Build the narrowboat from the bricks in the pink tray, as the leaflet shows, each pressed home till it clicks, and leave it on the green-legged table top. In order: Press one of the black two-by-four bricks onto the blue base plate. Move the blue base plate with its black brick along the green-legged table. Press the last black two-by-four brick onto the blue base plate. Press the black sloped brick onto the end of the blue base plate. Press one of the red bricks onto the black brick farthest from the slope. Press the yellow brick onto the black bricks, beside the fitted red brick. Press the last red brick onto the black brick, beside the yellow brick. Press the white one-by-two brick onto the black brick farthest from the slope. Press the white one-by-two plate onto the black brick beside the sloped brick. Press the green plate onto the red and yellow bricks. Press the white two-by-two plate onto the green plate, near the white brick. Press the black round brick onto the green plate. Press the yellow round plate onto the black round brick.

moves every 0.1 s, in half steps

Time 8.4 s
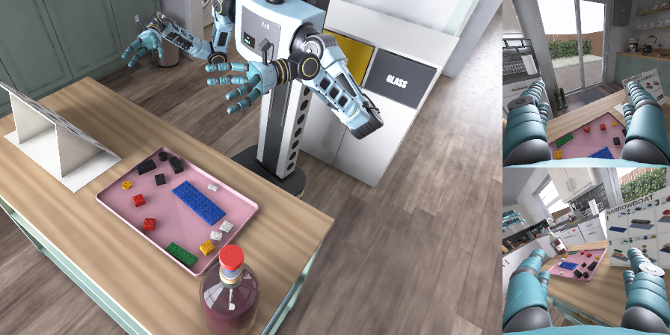C548 R413656523494507400408539508111t519434631i519566631m481566631r481434631e473695604 L489611413409507458459506591112t519566631i519434631m481434631r481566631e596656446

R501500503 L501498503
B501503504
B505512514
B509525529
B514537543
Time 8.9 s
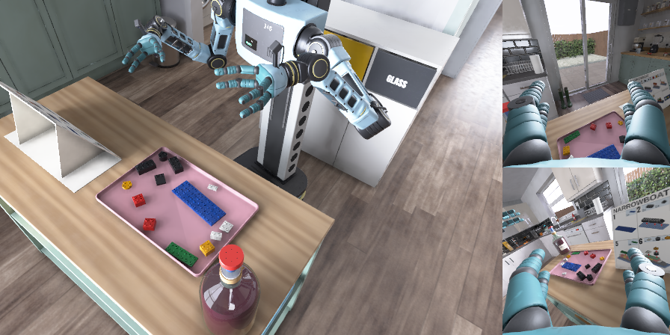C548 R417656511500507400408539503111t519434631i519566631m481566631r481434631e473695597 L498610406412507453454506588112t519566631i519434631m481434631r481566631e602656444

B517547555
B519555564
B520561570
B521563572
B521562572
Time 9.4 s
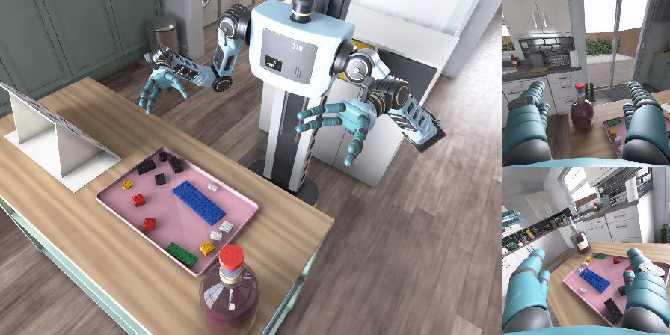C548 R446656455523507403410539481111t519434631i519566631m481566631r481434631e479695554 L550611371425507434434506575112t519566631i519434631m481434631r481566631e639656435

B520559568
B518553562
R498498506 B515544552
B512533540
B508521525
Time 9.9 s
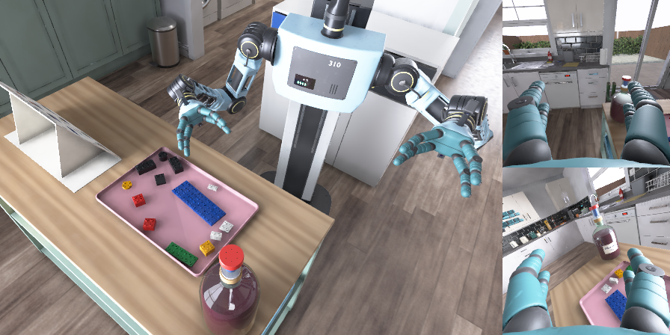C548 R478655417541508409415539464111t519434631i519566631m481566631r481434631e492695518 L597611355439507421421505561112t519566631i519434631m481434631r481566631e674656434

B503509511
hold
hold
hold
hold
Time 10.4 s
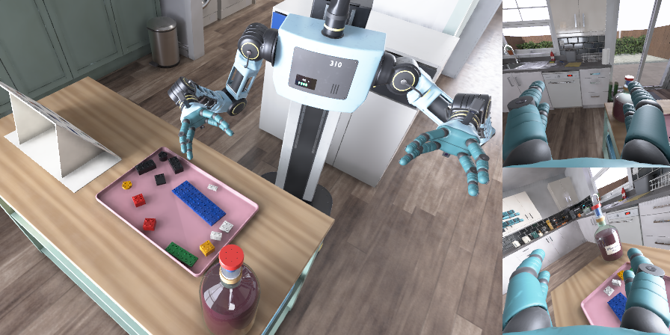C548 R479656416542507410415539464111t519434631i519566631m481566631r481434631e494695515 L598611355440507420420506560112t519566631i519434631m481434631r481566631e677656435

hold
hold
hold
hold
hold
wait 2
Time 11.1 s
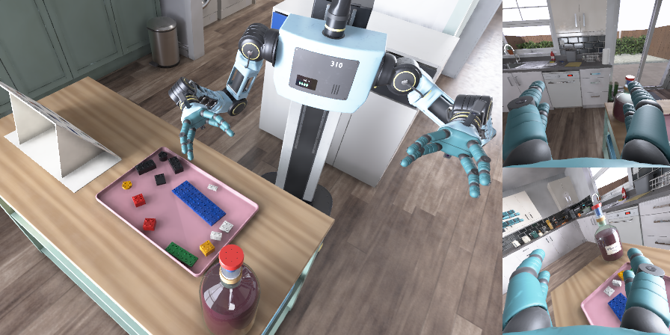C548 R479656415542507410415539464111t519434631i519566631m481566631r481434631e494695515 L598611355440507420420506560112t519566631i519434631m481434631r481566631e677656435

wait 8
R490506509504498506500t500506500i500494500m500494500r500506500
R482514515510498512500t500512500i500488500m500488500r500512500
R474520520515496518500t500512500
R471524521519496519500t500511500i500489500m500489500r500511500
R470524523519494519500t500511500i500489500m500489500r500511500
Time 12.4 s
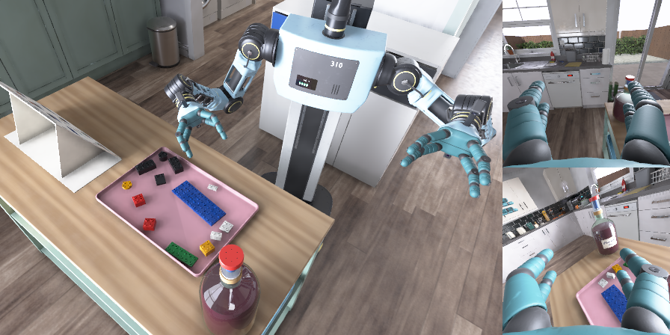C548 R476658418543517411413535465090t519447631i519554631m481554631r481446631e489693517 L598611355440507420420506560112t519566631i519434631m481434631r481566631e677656435

R472526524520494520500t500511495i500489498m500489498r500511498
R470526523518494521500t500511490i500489493m500489493r500511493
R470528523518494521500t500516483i500488487m500488487r500512487
R470528523518492521500t500514485i500484483m500484483r500516483
R470528523520492522500t500511488i500487485m500487485r500513485
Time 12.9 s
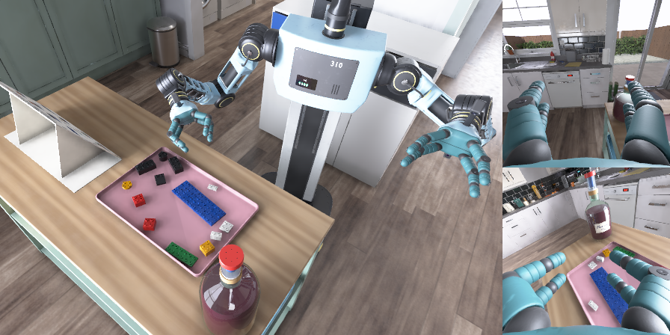C548 R470665422543534416410527465050t519469616i519536621m481536621r481464621e481689520 L598611355440507420420506560112t519566631i519434631m481434631r481566631e677656435

R470530525520492522500t500507493i500490489m500490489r500510489
R470530525518492521500t500502497i500493493m500493493r500507493
R472532526519492519500t500502498i500498497m500498497r500502497
R472534524519490519500t500500499i500501500m500501500r500499500
R472536524519490519500t500504498i500496498m500496498r500504498
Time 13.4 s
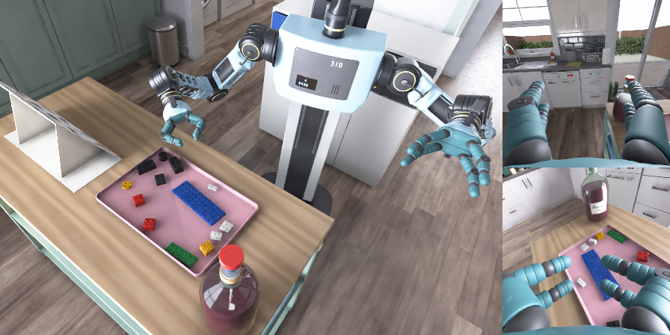C548 R464671427542551424409518462034t519475609i519526610m481526610r481474610e475685523 L598611355440507420420506560112t519566631i519434631m481434631r481566631e677656435

R470536523518490521500t500501500i500499500m500499500r500501500
R470538525518490521500t500504499i500494497m500494497r500506497
R470540525518490521500t500499501i500500499m500500499r500500499e480482508
R472544526518490521500i500501500m500501500r500499500e483484507
R472548524518490521500
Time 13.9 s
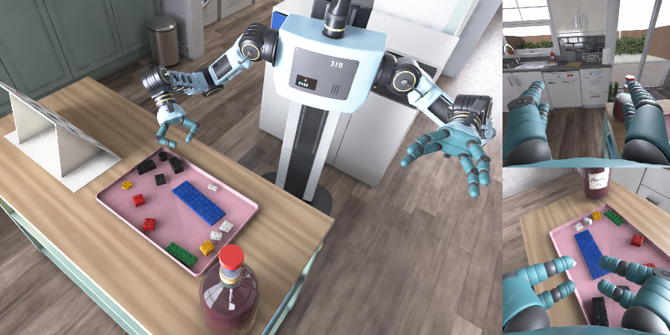C548 R458680432538565435410510457030t519477609i519523608m481523608r481477608e471681525 L598611355440507420420506560112t519566631i519434631m481434631r481566631e677656435

R472552524518488521500t500499500
R472556524519488519500
R475560523517488519500
R480564520513490517500
R484564515510490514500
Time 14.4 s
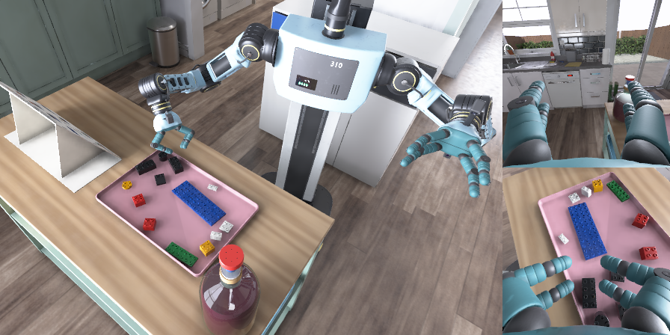C548 R452692436534577446413503451032t519476609i519524609m481524609r481476609e469678528 L598611355440507420420506560112t519566631i519434631m481434631r481566631e677656435

R490560511504492512500
R495542509
R498522506501498504500
hold
hold
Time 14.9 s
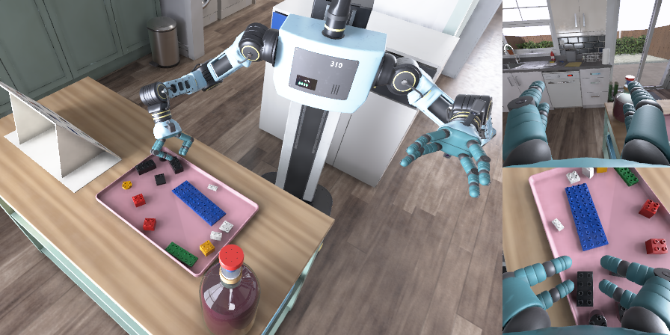C548 R451700438532580449415500448032t519476609i519524609m481524609r481476609e470678530 L598611355440507420420506560112t519566631i519434631m481434631r481566631e677656435

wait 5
R501498503
hold
hold
R499512508
R497528514
R496540518500502500500e522512510
R496544518
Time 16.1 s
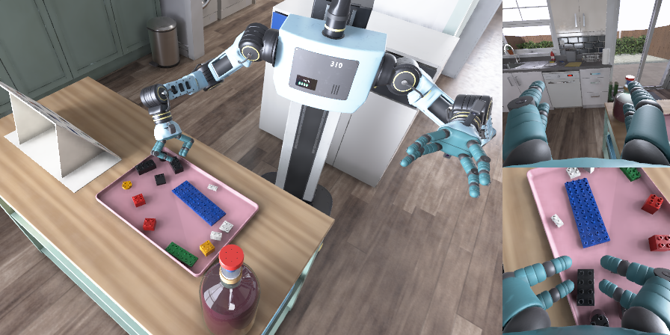C548 R450703439531580449415500448032t519476609i519524609m481524609r481476609e471679531 L598611355440507420420506560112t519566631i519434631m481434631r481566631e677656435

R497546514
R498546510
R497540508
R498530506t500506500i500494500m500494500r500506500
R499518504t500501499i500499499m500499499r500501499
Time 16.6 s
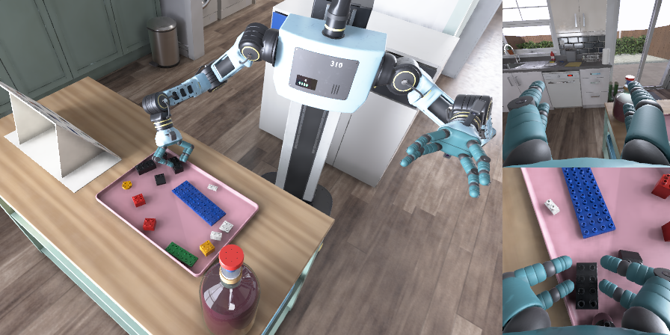C548 R450712441531580448414500448030t519477609i519523609m481523609r481477609e474681532 L598611355440507420420506560112t519566631i519434631m481434631r481566631e677656435

R502510501t500503499i500496498m500496498r500504498
Rt500505500i500495500m500495500r500505500
R502500501t500504501i500496501m500500501r500504501
Rt500504501i500496501m500501501r500499501
R500496500t500502500m500499500r500501500
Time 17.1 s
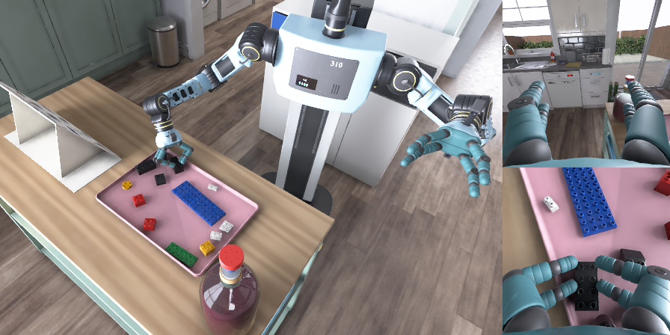C548 R450713441531580449414500448019t519483609i519518609m481521609r481480609e475681532 L598611355440507420420506560112t519566631i519434631m481434631r481566631e677656435

R500490500t500501498i500498498m500496498r500503498
R503482499t500502498i500497497m500494497r500505497
R510468489500496500500t500501499i500498498m500495498
R521458471500492500500t500502500i500497499m500496499r500504499
R537456443500486500500t500502500e470496453
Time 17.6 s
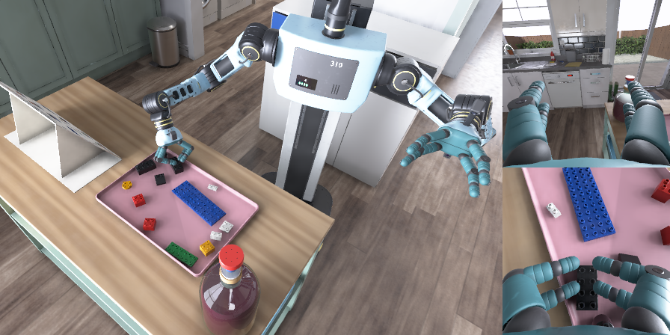C548 R451709439532580449415500447013t519485608i519515607m481516607r481484607e473680531 L598611355440507420420506560112t519566631i519434631m481434631r481566631e677656435

R551462416498480499500t500499501i500501502m500501502r500499502e465498432
R562474399498476499500t500501500i500499500m500499500r500501500e465500415
R569486391498474499500t500500501i500501501m500501501r500499501e469500404
R569496391498474499500t500502499i500498499m500498499r500502499e480502397
R568504395498474499500t500502499i500497499m500497499r500504499e491504395
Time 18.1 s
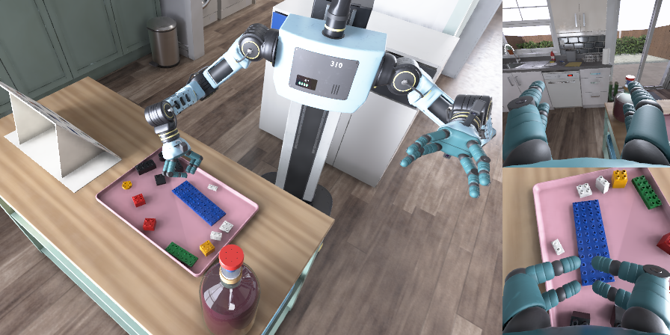C548 R463704420540580455424501434011t519486608i519514608m481515608r481485608e466680515 L598611355440507420420506560112t519566631i519434631m481434631r481566631e677656435

R557514412498478499500t500500501i500500501m500500501r500500501
R545522433497484501500t500501500i500498500m500498500r500502500
R529518460497490501500t500499502i500502502m500500502r500499502
hold
hold
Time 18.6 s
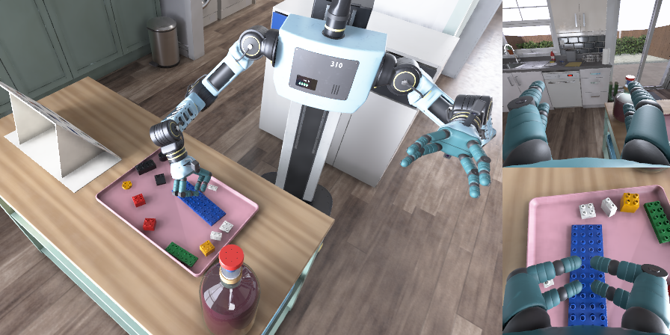C548 R471708407544580459432500426010t519487609i519513608m481514609r481486609e466681502 L598611355440507420420506560112t519566631i519434631m481434631r481566631e677656435

R500500500500500500500t500499500
hold
hold
hold
R491488518500504500500t500494500i500506500m500506500r500494500
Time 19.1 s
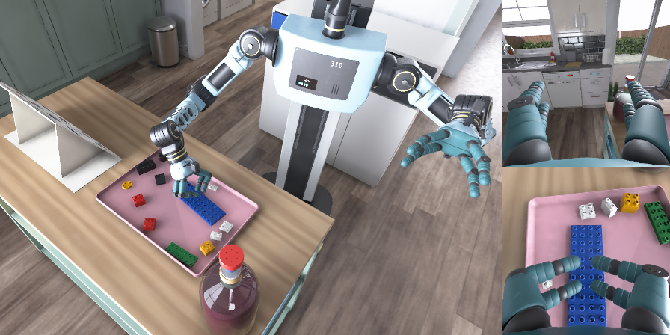C548 R471708407544580459432500426012t519486609i519514609m481514609r481486609e466681501 L598611355440507420420506560112t519566631i519434631m481434631r481566631e677656435

R478478537500508500500t500490500i500510500m500510500r500490500
R461474567500516500500
R447478587500520500500e497494584
R438486601500524500500e508496596
R433492608500526500500e518496598
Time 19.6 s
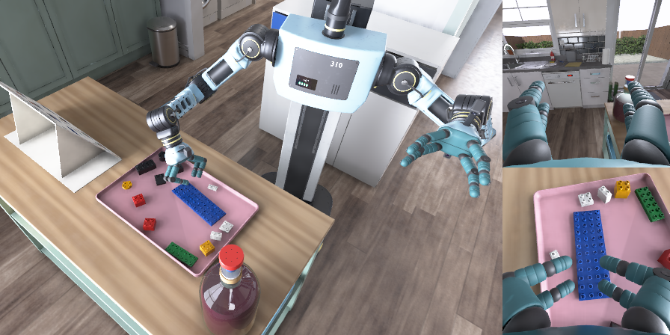C548 R464704419540580455425500434031t519476609i519523609m481523609r481476609e466680514 L598611355440507420420506560112t519566631i519434631m481434631r481566631e677656435

R433500610500526500500e526496594
R436504607500524500500e531498586
R446512591500520500500
R457516572502516501500
R473514546502510501500
